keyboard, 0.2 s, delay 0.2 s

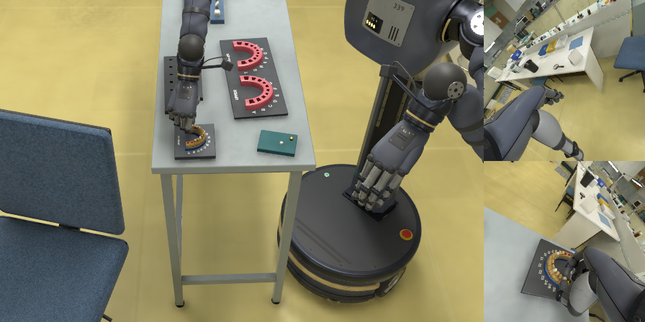R -107 1143 1125, 0 100 0, -18 0 -98, 0, tips 17 34 106, 18 57 108, 6 43 71, -10 41 63, -21 39 57. L 287 844 701, 0 100 0, 73 0 69, 96, tips 15 12 123, 21 -106 124, 4 -106 125, -13 -107 122, -28 -104 102. Base. Camera 1178, 2 75 66, 100 -3 0

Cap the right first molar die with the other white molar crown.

R> z5 thumb 0 1 -2 index 0 1 0 middle 0 0 2 ring 0 0 2 little 0 0 2
